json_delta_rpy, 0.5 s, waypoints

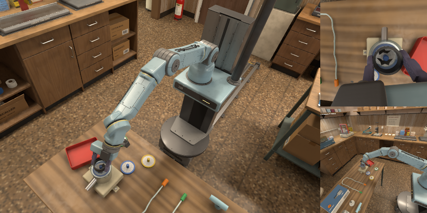R 848 28 928, 50 11 -86, 21 -98 0, 53. Base. Camera 1064 380 1706, -58 -37 -72, -61 79 9

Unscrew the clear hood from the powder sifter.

{"arm": {"position": {"x": -16.3, "y": -8.7, "z": -2.0}, "rotation": {"roll": -0.9, "pitch": 0.5, "yaw": 40.1}, "grip": 0.61}, "base": {"forward": 0.1, "left": 0.0, "turn_left": 0.0}}
